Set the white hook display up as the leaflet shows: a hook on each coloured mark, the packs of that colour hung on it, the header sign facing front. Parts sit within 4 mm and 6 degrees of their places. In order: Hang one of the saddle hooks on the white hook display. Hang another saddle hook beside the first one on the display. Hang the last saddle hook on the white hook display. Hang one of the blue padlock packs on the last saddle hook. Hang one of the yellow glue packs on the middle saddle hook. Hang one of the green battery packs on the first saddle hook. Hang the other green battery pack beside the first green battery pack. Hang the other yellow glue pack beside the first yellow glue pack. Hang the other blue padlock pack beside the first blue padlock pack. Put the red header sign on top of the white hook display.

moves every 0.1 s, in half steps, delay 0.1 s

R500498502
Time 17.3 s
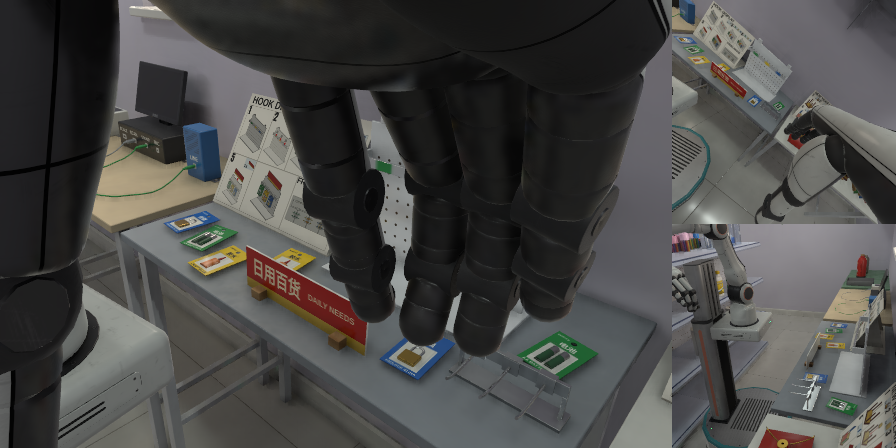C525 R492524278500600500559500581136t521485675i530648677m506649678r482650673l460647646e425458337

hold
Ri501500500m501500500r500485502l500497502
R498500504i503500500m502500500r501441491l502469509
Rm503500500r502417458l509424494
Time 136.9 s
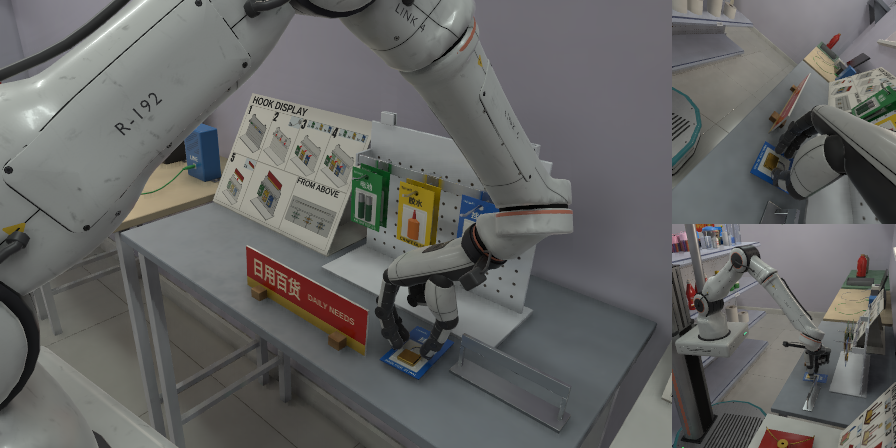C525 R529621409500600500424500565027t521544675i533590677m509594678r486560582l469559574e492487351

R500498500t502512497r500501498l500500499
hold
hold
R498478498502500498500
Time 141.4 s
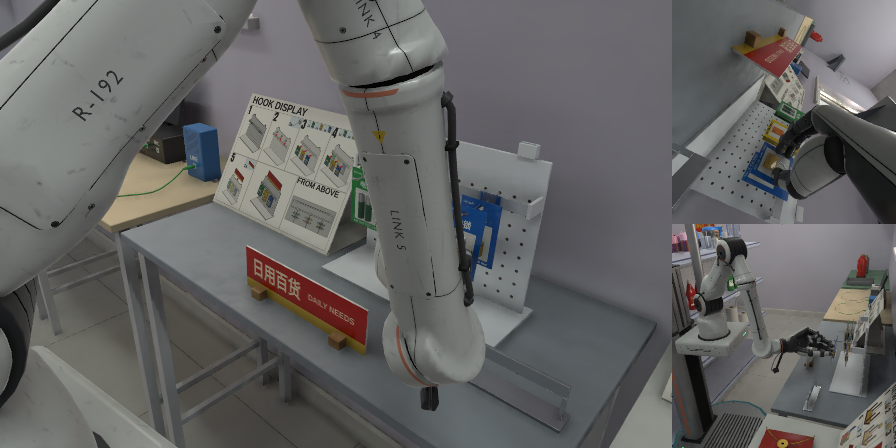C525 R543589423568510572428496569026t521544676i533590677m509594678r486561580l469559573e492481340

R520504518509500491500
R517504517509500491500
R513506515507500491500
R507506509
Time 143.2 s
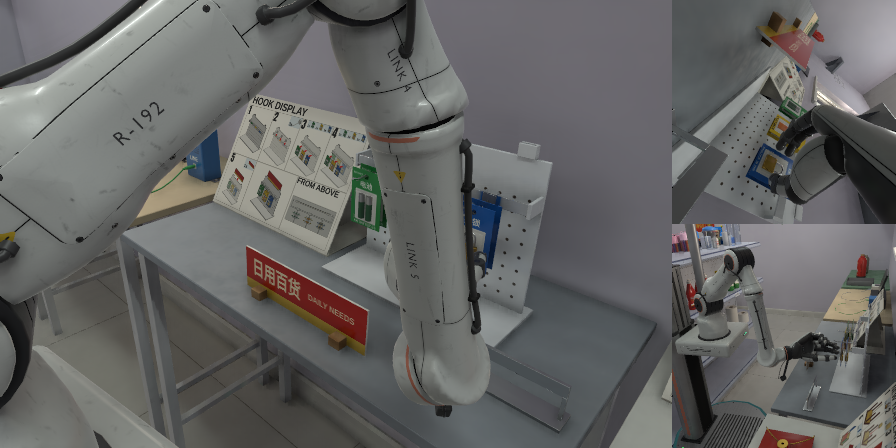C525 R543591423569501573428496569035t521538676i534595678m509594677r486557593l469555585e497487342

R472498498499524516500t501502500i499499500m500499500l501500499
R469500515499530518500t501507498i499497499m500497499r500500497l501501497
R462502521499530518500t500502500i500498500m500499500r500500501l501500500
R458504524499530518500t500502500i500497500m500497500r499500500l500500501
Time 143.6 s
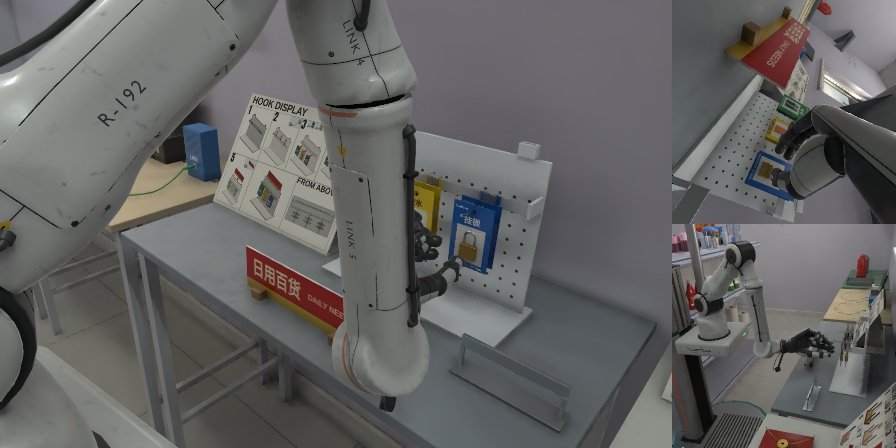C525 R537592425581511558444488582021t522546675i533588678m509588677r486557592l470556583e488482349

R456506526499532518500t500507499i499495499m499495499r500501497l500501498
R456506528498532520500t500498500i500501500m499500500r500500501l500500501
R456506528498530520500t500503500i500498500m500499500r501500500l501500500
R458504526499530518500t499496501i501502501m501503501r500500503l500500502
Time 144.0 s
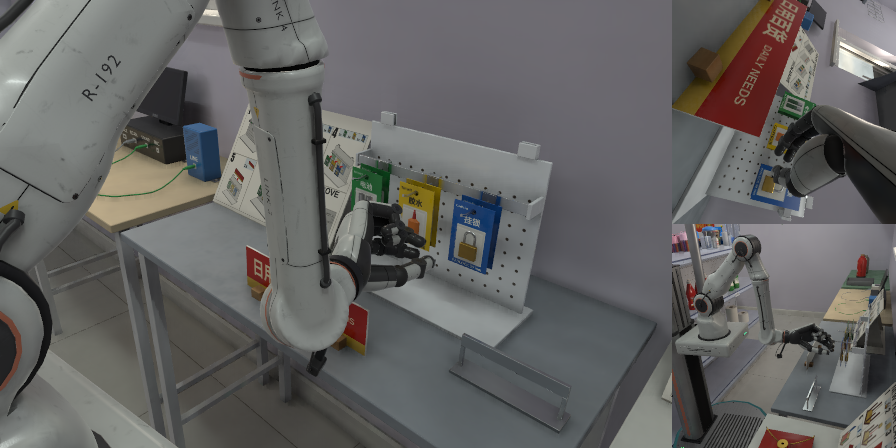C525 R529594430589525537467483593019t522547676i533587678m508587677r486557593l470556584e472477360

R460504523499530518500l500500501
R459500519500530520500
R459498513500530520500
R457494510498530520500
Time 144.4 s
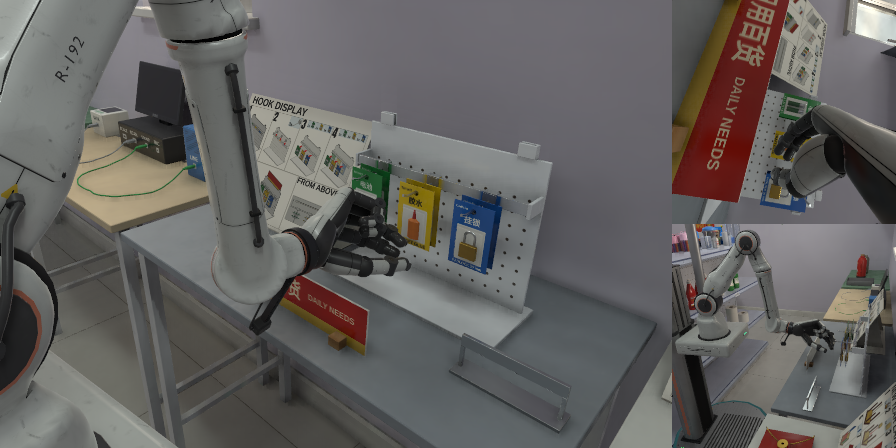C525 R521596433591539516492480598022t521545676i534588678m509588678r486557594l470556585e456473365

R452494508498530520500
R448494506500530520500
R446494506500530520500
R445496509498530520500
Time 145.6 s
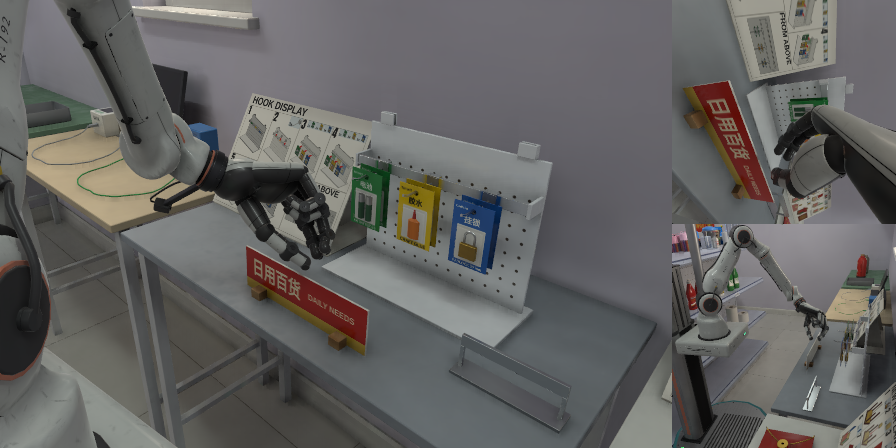C525 R485598437555573461562496579022t521545676i534588678m509588678r486557594l470556585e433470365

R486502503499520512500
R496512500499512508500
R502522500
R504516498
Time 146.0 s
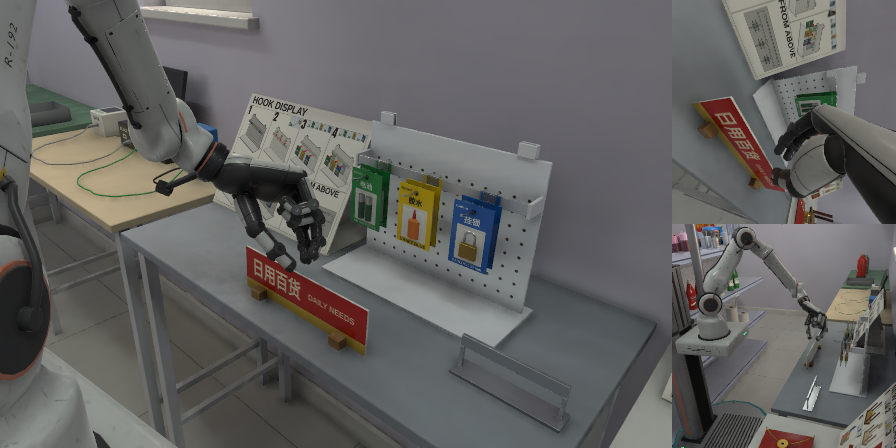C525 R483601437546576455569501572022t521545676i534588678m509588678r486557594l470556585e434472368

hold
hold
hold
hold
R502506496498500500500
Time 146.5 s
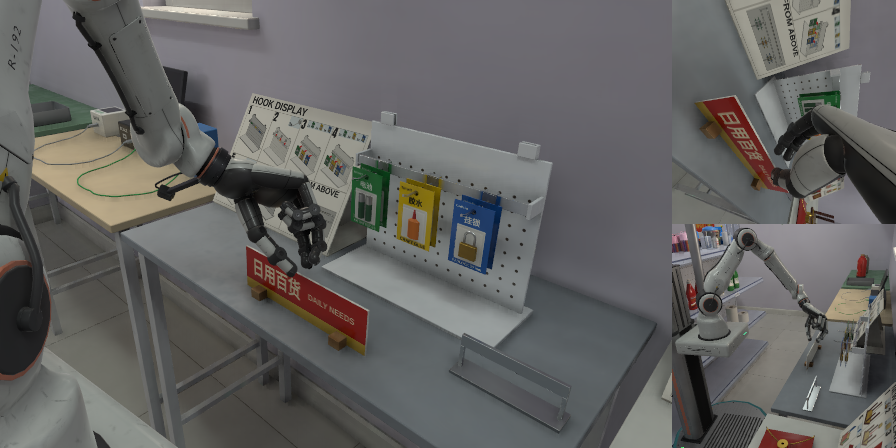C525 R483602437546576455569501573022t521545676i534588678m509588678r486557594l470556585e434472369

R504516496496500502500
R502528496
R502532496
R500536496
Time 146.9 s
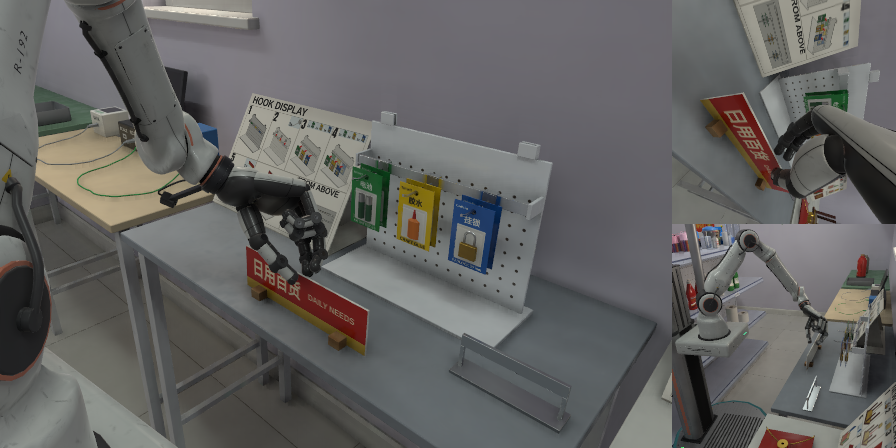C525 R484607436545576453569503572022t521545676i534588678m509588678r486557594l470556585e434475372

R500532498
R500518496
hold
R500498496
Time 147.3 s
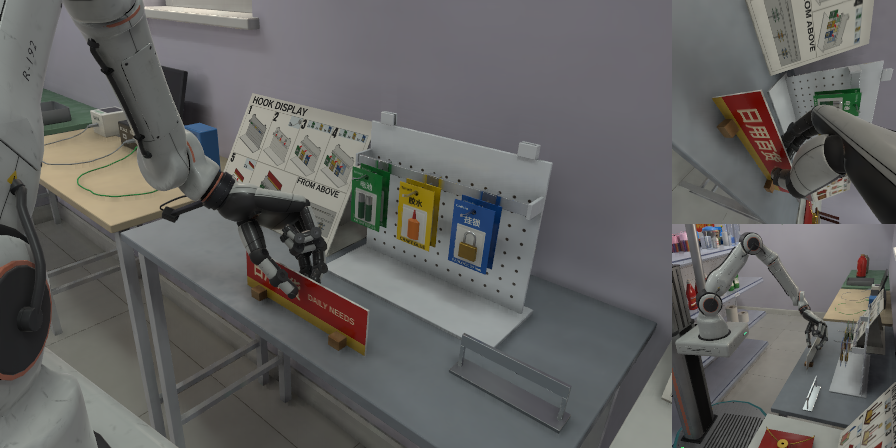C525 R483612436546576453569503572022t521545676i534588678m509588678r486557594l470556585e434477375

Rt500502500i500497500m500497500
Rt500504500i500495500m500495500
Ri500494500
Rt500503500i500494500m500495500
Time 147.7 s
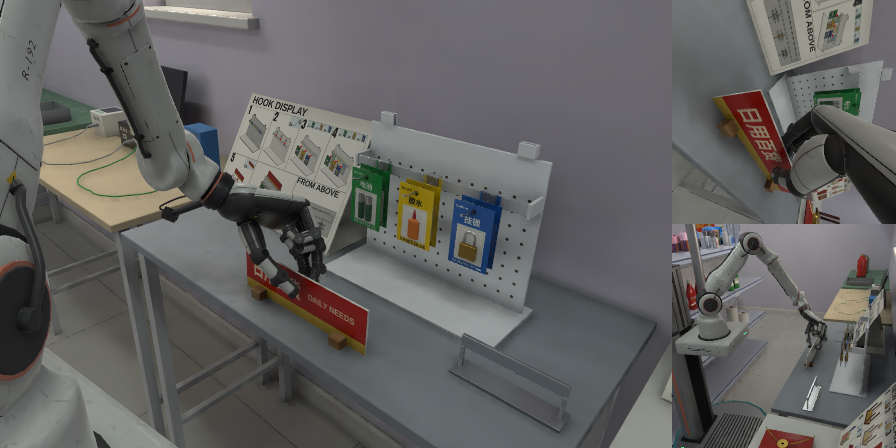C525 R483612436546576454569503572014t521548676i534583678m509584678r486557594l470556585e434477375

Rt500503500i500494500m500495500
Rt500503501i500494500m500495500
Rt500503501i500494500m500495500
Rt500504500m500495500
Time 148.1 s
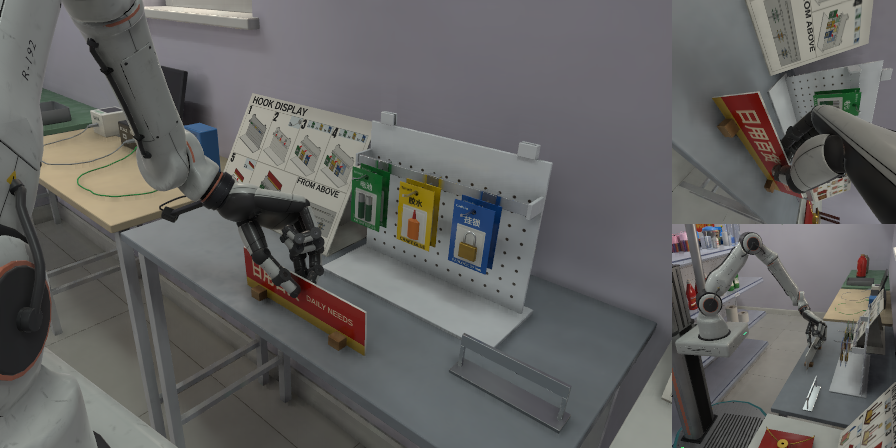C525 R483612436546576454569503572004t521551677i534576679m509578678r486557594l470556585e434477375

Rt500506499i500498499m500495500
Rt501510497i498494498m499497498r500500498l500500499
Rt502518494i497490496m499494496r500500496l501500496
Rt503525490i496486494m499491494r500500496
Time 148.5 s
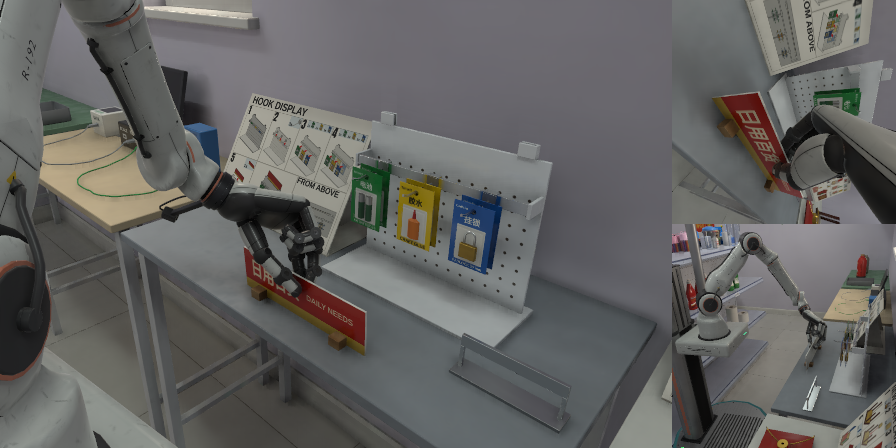C525 R483612436546576454569503572000t521554677i534575679m509575677r486557592l470556583e434477375

Rr500500496l501501496
R500494498i496485494m499490495r500500496l501501496
R500480498r500500496
R500462498r500501496l500501497
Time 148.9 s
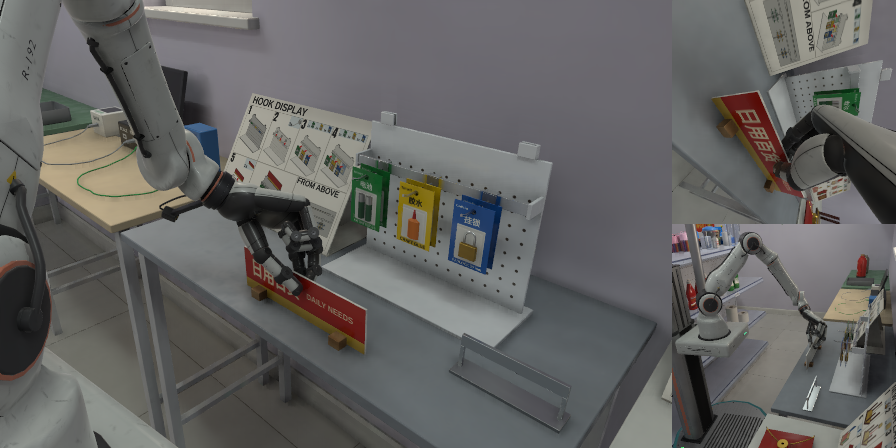C525 R483610436546576454569503573000t521555676i533574678m509574677r486557587l470557578e434477374

R502454498r499501496l500501497
R504452500
R513446507r499501496l500501497
R523440512
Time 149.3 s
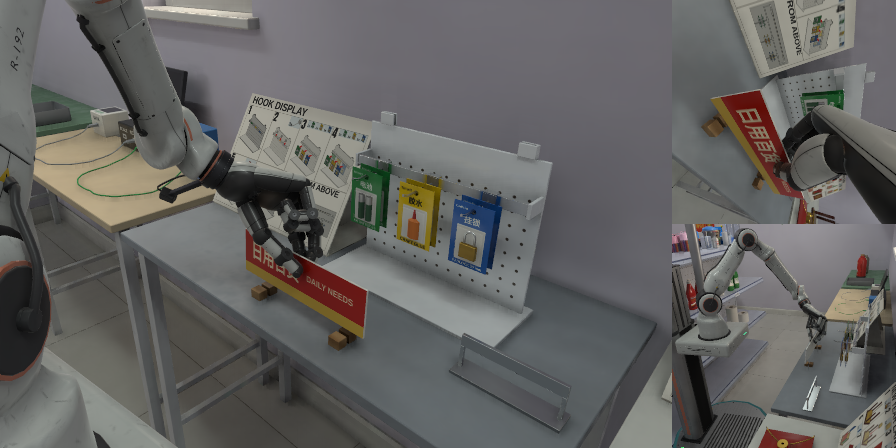C525 R485600437546576454569503573000t521555676i533574678m509575677r486558582l470558574e434472368

R536426519
R544412522t503523492r500502499l500501499
R546404524
R546402524500500498500
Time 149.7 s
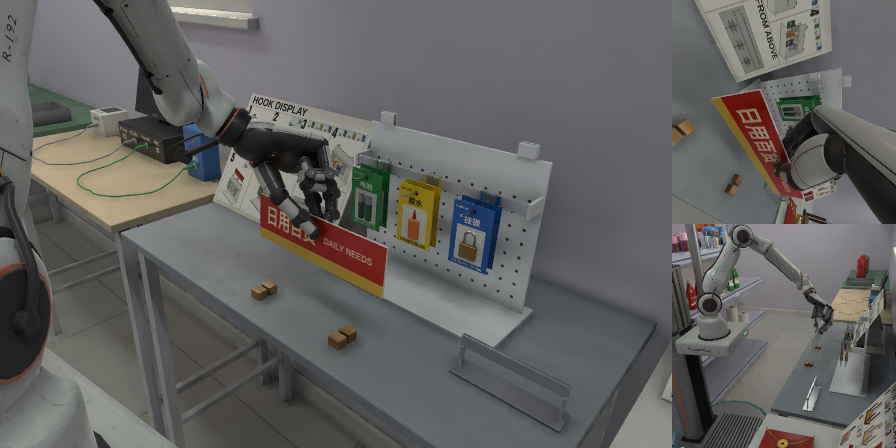C525 R493582443545576454569503573000t521555676i533574678m509575677r486560580l469559573e438467362

R546404524
R548406524
R552406524
R554408524
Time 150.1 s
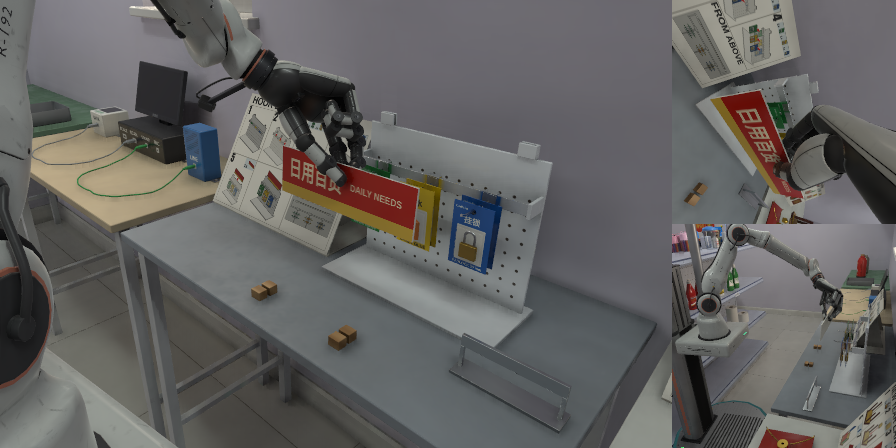C525 R504561449546576453569503573000t521555676i533574678m509575677r486560580l469559573e440465358

R560412525502500498500
R565416529
R571424530500498496500
R577430530
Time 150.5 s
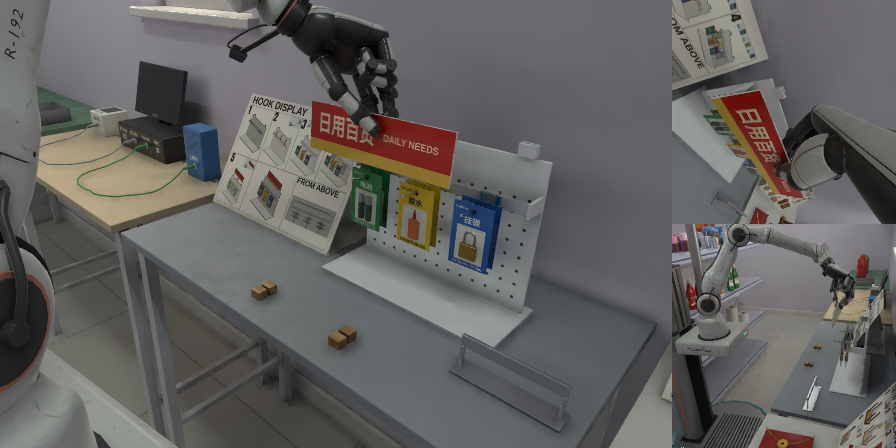C525 R518544456546575453569503573000t521555676i533574678m509575677r486560580l469559573e445467360

R581438531
R585444533
R585448535
R583456533
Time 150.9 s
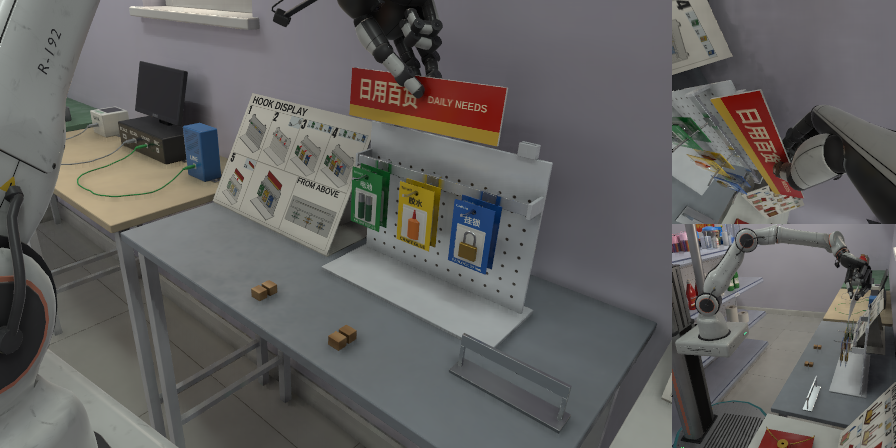C525 R537531464546575453569503573000t521555676i533574678m509575677r486560580l469559573e453475369

R568470526
R554484520
R529504510
R508518501
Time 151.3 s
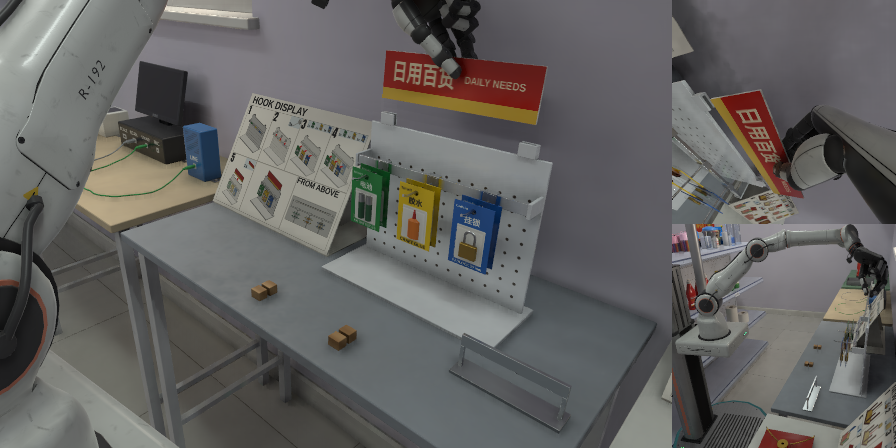C525 R549528468546575453569503573000t521555676i533574678m509575677r486560580l469559573e459484376

R498514498502500496500
R498504498
hold
R500498498502498500500
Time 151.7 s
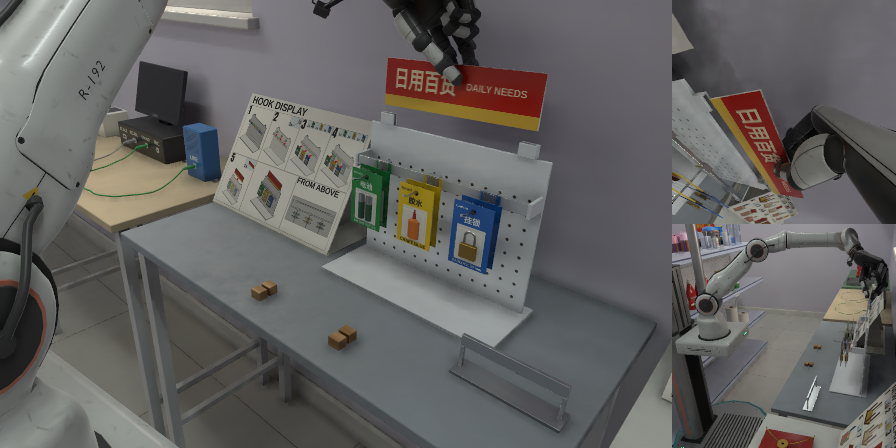C525 R548530468548575453569502573000t521555676i533574678m509575677r486560580l469559573e459483375

hold
hold
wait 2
R500500496
R500504498504500498500
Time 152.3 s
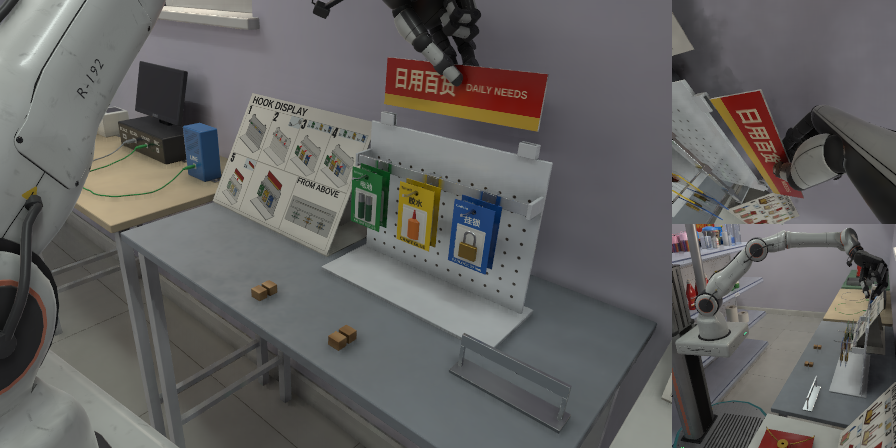C525 R548530469548575454568501573000t521555676i533574678m509575677r486560580l469559573e459482375

R500508498508498495500
R500510498508498495500
R500510498508498495500
R500508498
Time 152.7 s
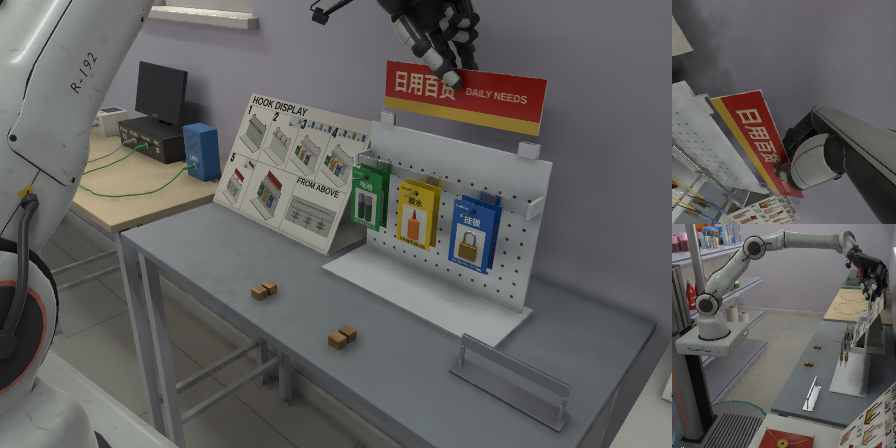C525 R549533469551575458567496574000t521555676i533574678m509575677r486560580l469559573e457479372

R500506496
R500506498
R500506498
R500506498
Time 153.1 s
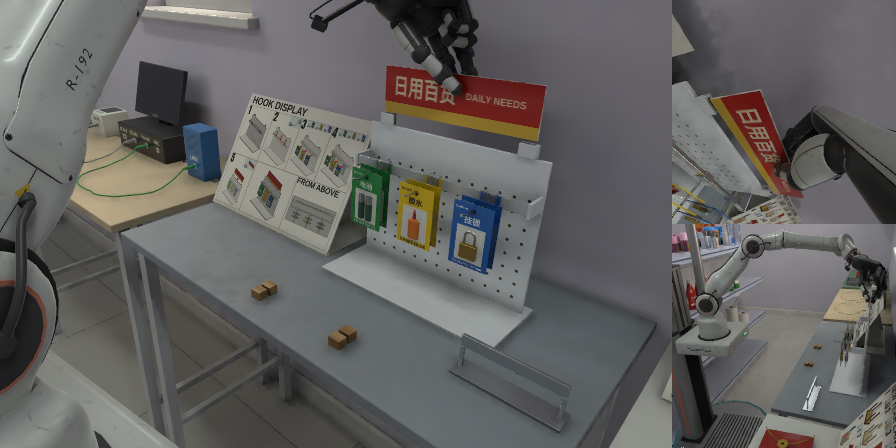C525 R549534469551576459567494574000t521555676i533574678m509575677r486560580l469559573e457479372

R500506496502500502500
R500508496
R500508496502500502500
R500508498
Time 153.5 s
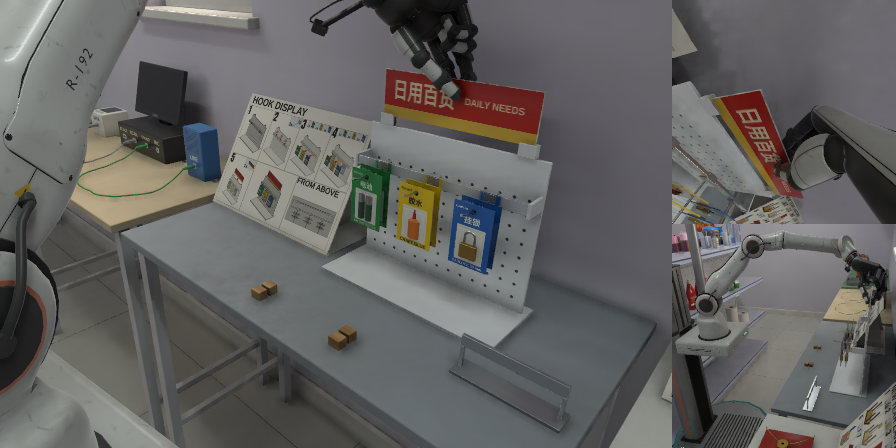C525 R548537469551576460567494574000t521555676i533574678m509575677r486560580l469559573e457479371

R500508498
R500510496
R500510496
R500508498
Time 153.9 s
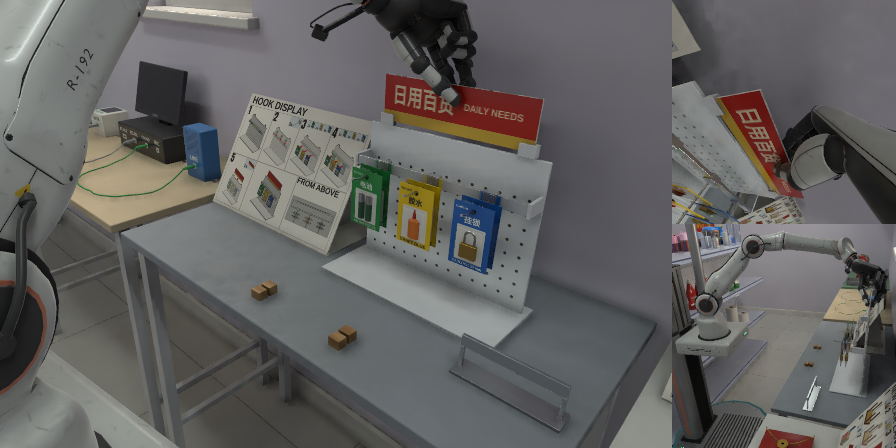C525 R548539469550577460567494574000t521555676i533574678m509575677r486560580l469559573e457479372

R500504498
hold
R500498496
hold
hold
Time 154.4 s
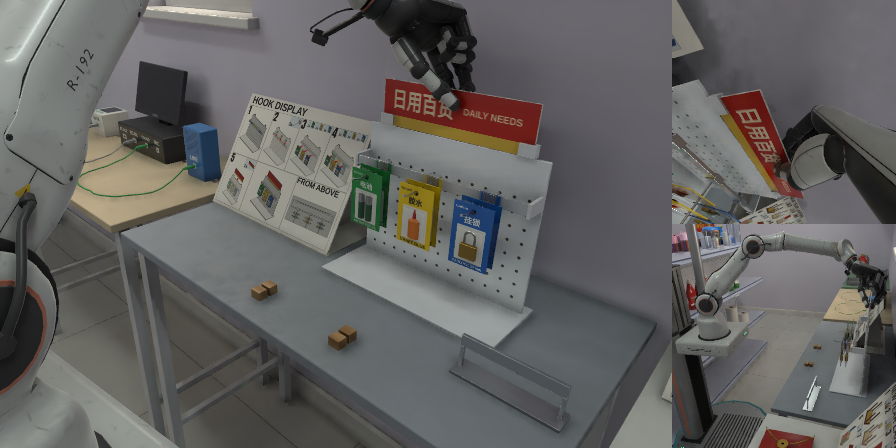C525 R548540469550577460567494574000t521555676i534574678m509575677r486561580l469559572e457479372

Rt501517494i498489496m499492496r500501499
Rt500506498i499496499m500497499
Rt500499500i500501500m500501500r500499500
Rt500499500i499501500m500501500r500499500
Rt500499500i500502500m500502500
Rt500498500i500502500m500502500
Rt500495500i500507500m500506500r500500502l500499502
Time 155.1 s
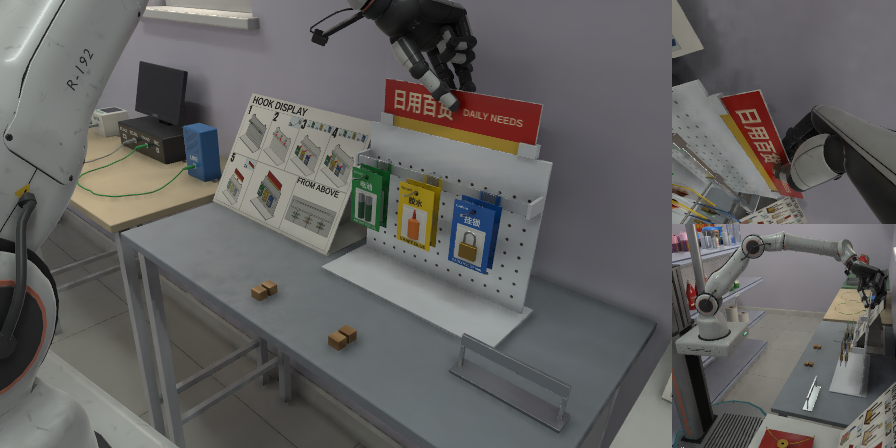C525 R548540469550577460567494574003t521552677i533576679m509577678r486560580l469559572e457479372

Ri500508500m500506500r500499502
Rt501498500m500505500r500498508l501497507
Rr500498506l501499504
R500496498t500499500i500502499m500503500l501498507
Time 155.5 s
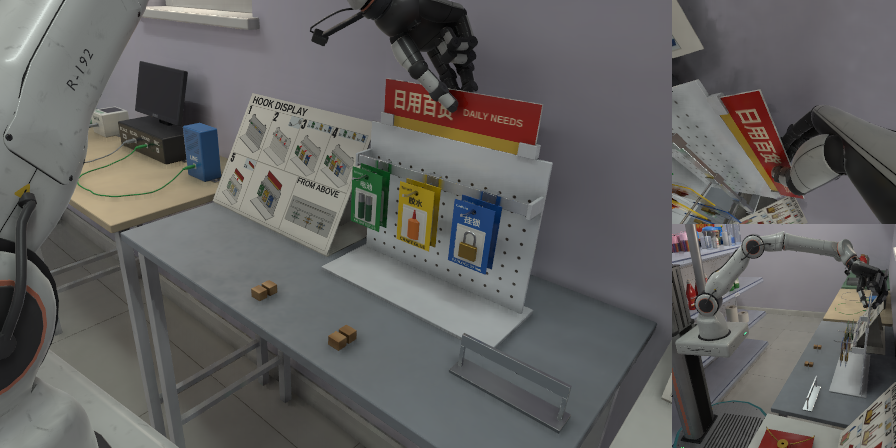C525 R548540469550577460567494574015t521548676i534584679m509584678r486558586l469557578e457479372

R500486498t500493500i500507499m500508500r500500503l501499506
R500468496t500488500i500512500m500513500r500500503l501498504
R500444496t500484500i500516500m500516500r500500503l501500502
R497428492t500484500i500516500m500515500r500500503
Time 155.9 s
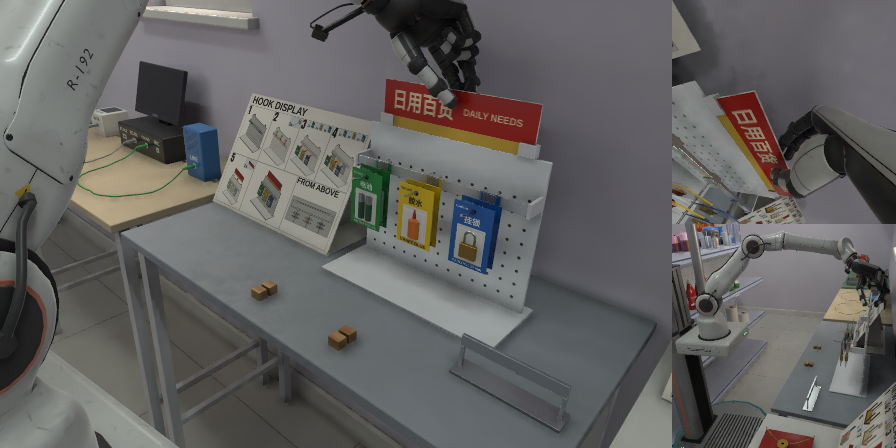C525 R548536469550577460567494574034t521539677i534594678m509595678r486557590l470555584e457478371

R480430476i500510500r500500503
R460444455
R440472435
R429496422
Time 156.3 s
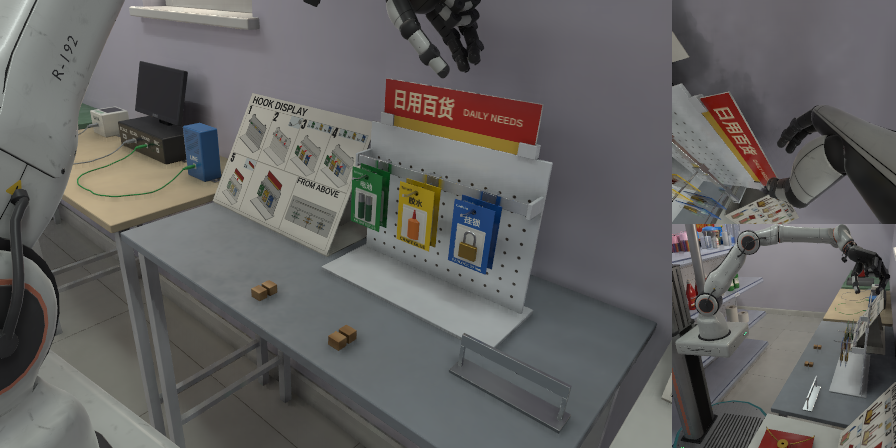C525 R543523463551577461567493574060t521526676i534607678m509607678r486557593l470556584e452469361

R425508416
R425508418
R425508418
R427508420
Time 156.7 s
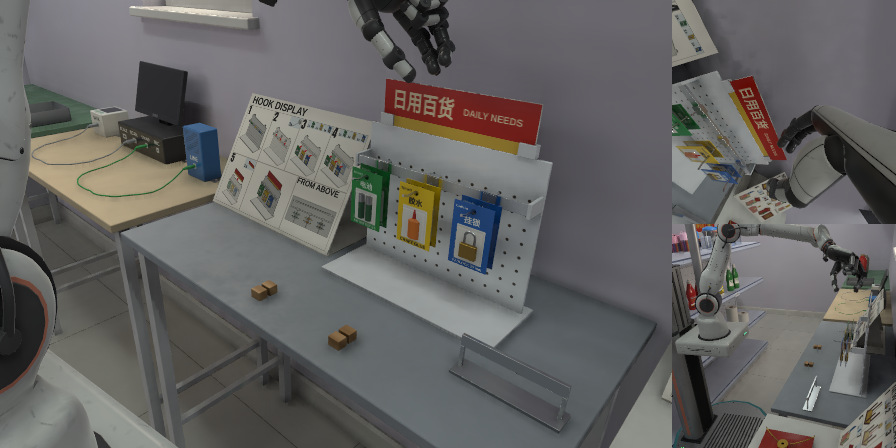C525 R526524446552577462566492574060t521526676i534607678m509607678r486557593l470556584e442458342

R440508433
R460506453
R480504474
hold
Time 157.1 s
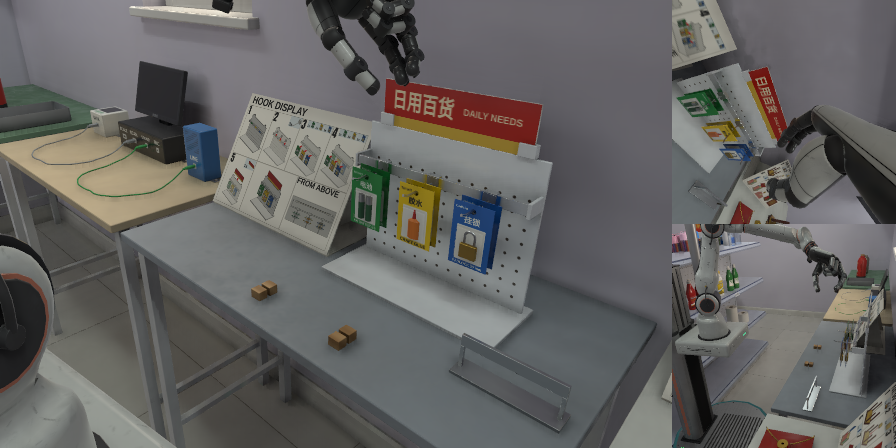C525 R514525433552577462566493574060t521526676i534607678m509607678r486557593l470556584e438455331

hold
hold
hold
hold
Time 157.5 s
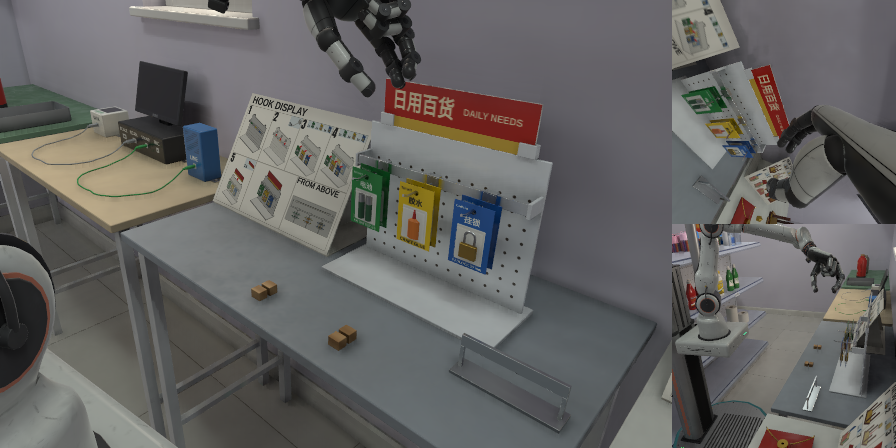C525 R514525433551577460567494574060t521526676i534607678m509607678r486557593l470556584e438455332

hold
hold
hold
hold
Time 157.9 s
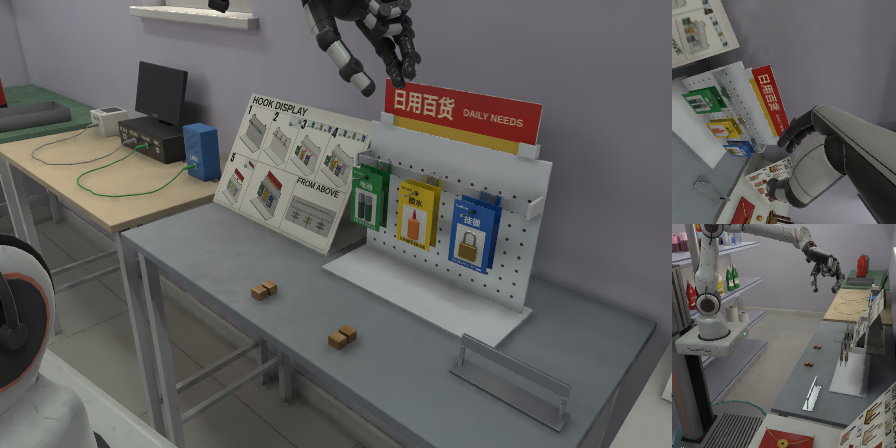C525 R514525433550577460567494574060t521526676i534607678m509607678r486557593l470556584e438455332

hold
hold
hold
hold
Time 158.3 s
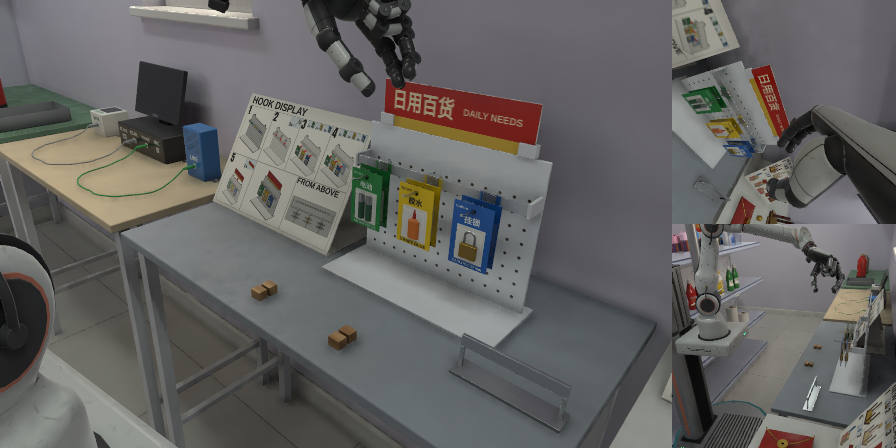C525 R514525433550577460567494574060t521526676i534607678m509607678r486557593l470556584e438455332

done
